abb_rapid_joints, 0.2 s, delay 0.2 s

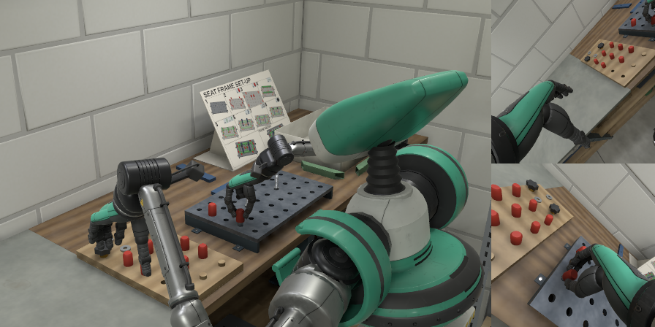R joints 87 56 -74 121 58 -75 56, 513 -129 85, -1 4 -100, 98 18 -1, 16, tips 15 30 124, 24 60 125, 6 62 125, -10 43 56, -22 42 51. L joints 125 103 -73 124 103 -90 10, 359 382 270, 0 0 -100, -97 24 0, 96, tips 15 12 123, 21 -106 124, 4 -106 125, -13 -107 122, -28 -104 102. Torso joints 204. Base. Camera -306 920 804, 56 -73 -40, -79 -61 1
T_ROB_R: MoveAbsJ [87.3,55.9,-74.2,120.7,58.1,-74.7,55.9], vmax, fine, tool0;
T_ROB_R: g_MoveTo 15.7;
T_ROB_R: Set_thumb [15.0,30.3,123.9];
T_ROB_R: Set_index [23.8,60.4,125.0];
T_ROB_R: Set_middle [6.4,61.7,125.1];
T_ROB_R: Set_ring [-10.2,42.5,56.2];
T_ROB_R: Set_little [-21.8,41.8,51.0];
T_ROB_L: MoveAbsJ [125.0,103.5,-73.1,123.8,103.4,-90.4,10.0], vmax, fine, tool0;
T_ROB_L: g_MoveTo 96.0;
T_ROB_L: Set_thumb [15.1,12.0,123.1];
T_ROB_L: Set_index [21.1,-105.7,124.2];
T_ROB_L: Set_middle [4.0,-106.2,125.3];
T_ROB_L: Set_ring [-12.5,-106.9,121.5];
T_ROB_L: Set_little [-28.1,-104.4,102.2];
Set_torso [204.0];
Set_base [0.0,0.0,0.0];

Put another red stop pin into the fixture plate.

T_ROB_R: MoveAbsJ [86.2,56.0,-74.7,120.9,56.7,-73.9,56.4], vmax, fine, tool0;
T_ROB_R: g_MoveTo 0.8;
T_ROB_R: Set_thumb [15.1,47.6,117.8];
T_ROB_R: Set_index [22.5,53.0,122.9];
T_ROB_R: Set_middle [6.0,50.8,120.1];
T_ROB_R: Set_ring [-10.3,42.8,56.1];
T_ROB_R: Set_little [-21.2,41.4,51.4];
T_ROB_L: MoveAbsJ [125.0,103.5,-73.1,123.8,103.5,-90.4,10.0], vmax, fine, tool0;
Set_base [0.0,-0.1,0.0];
